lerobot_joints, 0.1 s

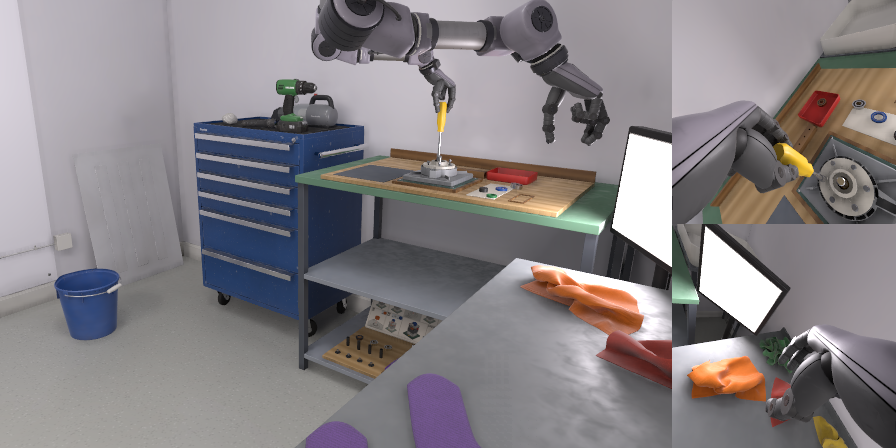R joints -21 28 114 11 -56 26, 380 -401 1121, 0 0 -100, 98 -17 0, 53, tips 15 13 124, 24 81 125, 5 81 126, -11 40 66, -27 38 59. L joints -9 28 99 11 -56 30, 440 455 1106, 0 -1 -100, -94 -34 0, 21, tips 15 -26 124, 22 -61 125, 5 -62 125, -12 -43 55, -28 -40 51. Torso joints 795. Base. Camera -215 -1330 1243, 15 95 -29, 99 -15 1
{"right_j1.pos": -21.4, "right_j2.pos": 28.2, "right_j3.pos": 114.5, "right_j4.pos": 11.0, "right_j5.pos": -56.4, "right_j6.pos": 25.9, "right_grip.pos": 55, "right_thumb_x.pos": 14.8, "right_thumb_y.pos": 13.2, "right_thumb_z.pos": 124.3, "right_index_x.pos": 23.6, "right_index_y.pos": 80.7, "right_index_z.pos": 125.3, "right_middle_x.pos": 5.0, "right_middle_y.pos": 80.9, "right_middle_z.pos": 125.7, "right_ring_x.pos": -11.3, "right_ring_y.pos": 39.7, "right_ring_z.pos": 66.0, "right_little_x.pos": -27.1, "right_little_y.pos": 37.8, "right_little_z.pos": 59.1, "left_j1.pos": -8.8, "left_j2.pos": 28.2, "left_j3.pos": 99.2, "left_j4.pos": 11.1, "left_j5.pos": -56.1, "left_j6.pos": 29.5, "left_grip.pos": 22, "left_thumb_x.pos": 14.9, "left_thumb_y.pos": -25.5, "left_thumb_z.pos": 124.1, "left_index_x.pos": 21.7, "left_index_y.pos": -61.4, "left_index_z.pos": 125.5, "left_middle_x.pos": 5.0, "left_middle_y.pos": -61.9, "left_middle_z.pos": 124.8, "left_ring_x.pos": -11.8, "left_ring_y.pos": -42.7, "left_ring_z.pos": 55.2, "left_little_x.pos": -27.7, "left_little_y.pos": -40.0, "left_little_z.pos": 50.9, "t1.pos": 795.3, "forward.pos": 0.0, "left.pos": 0.0, "turn_left.pos": 0.0}

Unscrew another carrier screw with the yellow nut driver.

{"right_j1.pos": -21.4, "right_j2.pos": 28.1, "right_j3.pos": 114.4, "right_j4.pos": 10.8, "right_j5.pos": -56.4, "right_j6.pos": 25.9, "right_grip.pos": 55, "right_thumb_x.pos": 15.4, "right_thumb_y.pos": 12.5, "right_thumb_z.pos": 124.1, "right_index_x.pos": 23.8, "right_index_y.pos": 81.2, "right_index_z.pos": 125.3, "right_middle_x.pos": 5.0, "right_middle_y.pos": 80.7, "right_middle_z.pos": 125.7, "right_ring_x.pos": -11.4, "right_ring_y.pos": 39.7, "right_ring_z.pos": 66.1, "right_little_x.pos": -27.1, "right_little_y.pos": 37.8, "right_little_z.pos": 59.2, "left_j1.pos": -9.1, "left_j2.pos": 38.2, "left_j3.pos": 98.0, "left_j4.pos": 41.5, "left_j5.pos": -50.6, "left_j6.pos": -4.9, "left_grip.pos": 7, "left_thumb_x.pos": 19.9, "left_thumb_y.pos": -63.5, "left_thumb_z.pos": 108.1, "left_index_x.pos": 19.7, "left_index_y.pos": -41.5, "left_index_z.pos": 116.9, "left_middle_x.pos": 5.0, "left_middle_y.pos": -40.9, "left_middle_z.pos": 112.8, "left_ring_x.pos": -11.6, "left_ring_y.pos": -42.5, "left_ring_z.pos": 55.5, "left_little_x.pos": -27.4, "left_little_y.pos": -39.5, "left_little_z.pos": 51.1, "t1.pos": 795.3, "forward.pos": 0.0, "left.pos": 0.0, "turn_left.pos": 0.0}
